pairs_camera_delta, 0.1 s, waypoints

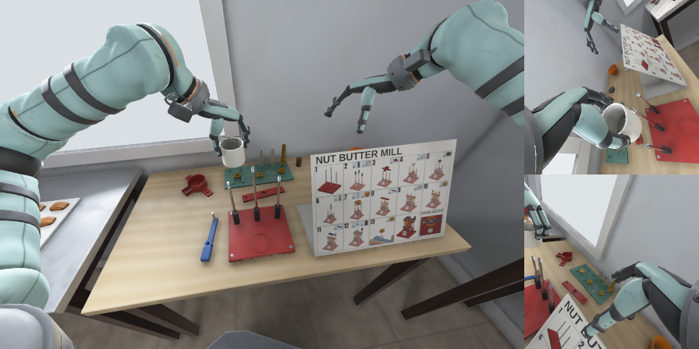R 196 -131 421, -33 80 51, -47 -60 64, 81, tips 13 -10 103, 18 89 104, 3 90 105. L -69 -63 396, 2 75 66, -78 42 -45, 47, tips 12 -9 105, 20 -69 105, 5 -68 105. Base. Head 14 35. Camera 1374, -3 -74 -67

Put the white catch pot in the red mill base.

R: position x=+1 y=+0 z=+0 thumb thumb_x=+0 thumb_y=+0 thumb_z=+0 index index_x=+0 index_y=+0 index_z=+0 middle middle_x=+0 middle_y=+0 middle_z=+0 | L: position x=+19 y=+11 z=-10 rotation rx=-0.4 ry=+1.3 rz=+1.0 grip=-14 thumb thumb_x=+1 thumb_y=-14 thumb_z=-1 index index_x=-1 index_y=+8 index_z=-1 middle middle_x=+0 middle_y=+6 middle_z=-1 | base forward=+0 left=+0 turn_left=+0.0 | head pan=+0.1 tilt=+0.0
